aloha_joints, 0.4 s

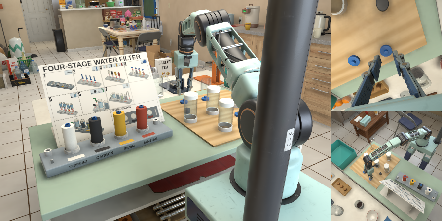R joints 14 60 -12 42 12 70 -8, 714 -216 74, 14 -3 -99, 24 97 1, 34. Torso joints 346. Base. Camera -299 415 483, 81 -43 -39, -47 -88 -2
[0.237, 1.052, -0.207, 0.739, 0.210, 1.226, -0.142, 0.25, 0.346, 0.000, 0.000, 0.000]

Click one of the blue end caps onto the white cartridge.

[0.236, 1.054, -0.207, 0.743, 0.210, 1.214, -0.139, 0.25, 0.346, 0.000, 0.000, 0.000]
